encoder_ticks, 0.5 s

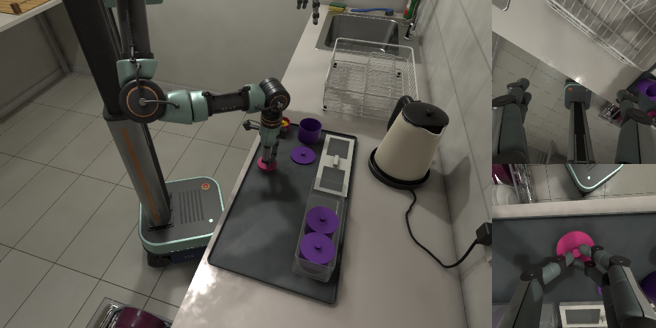R joints -14 32 102 31 -87 -53, 351 -391 46, 0 0 -100, 50 86 0, 1, tips 0 -9 145, 12 15 148, -12 4 145. L joints 49 -18 65 -13 -115 98, 618 88 291, 0 0 -100, 0 -100 0, 126, tips 0 75 145, 12 -74 147, -12 -74 147. Torso joints 944. Base. Camera 146 -1021 726, 14 67 -73, 98 -21 0
1893,2414,3210,2402,1062,1440,1,0,-9,145,12,15,148,-12,4,145,2611,1845,2782,1903,741,3167,126,0,75,145,12,-74,147,-12,-74,147,944,0,0,2048

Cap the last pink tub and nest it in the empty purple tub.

2011,2212,3232,2214,907,1407,0,0,-4,143,12,5,144,-12,4,145,2611,1844,2783,1903,741,3167,126,0,75,145,12,-74,147,-12,-74,147,944,0,0,2048
